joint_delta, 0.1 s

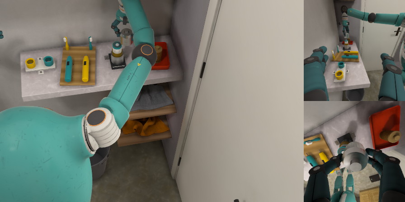R joints 100 53 -59 50 -95 103 -61, 630 -306 166, 1 1 -100, -17 -99 -1, 49, tips 0 -33 145, 12 33 146, -12 34 147. L joints 40 39 16 95 -62 88 -147, 481 208 215, 10 -99 -7, -99 -9 -6, 126, tips 0 75 145, 12 -74 147, -12 -74 147. Torso joints 454. Base. Camera -618 -320 1357, 60 -6 -80, -2 -100 6

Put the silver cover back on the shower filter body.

R504494500524506505442485t500534487i500472492m500471492
